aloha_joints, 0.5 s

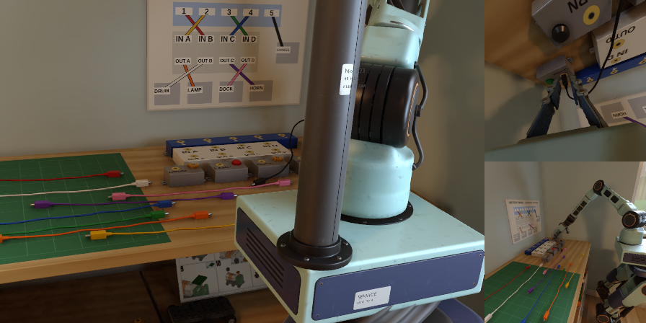R joints 45 51 23 94 40 -5 -62, 680 -300 73, 65 -18 -74, 26 96 0, 24. Torso joints 351. Base. Camera -597 453 501, 87 -37 -34, -37 -93 6
[0.778, 0.890, 0.398, 1.648, 0.703, -0.093, -1.089, 0.17, 0.351, 0.000, 0.000, 0.000]

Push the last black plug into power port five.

[0.378, 0.717, -0.116, 1.678, 0.849, 0.167, -0.875, 0.17, 0.351, 0.000, 0.000, 0.000]
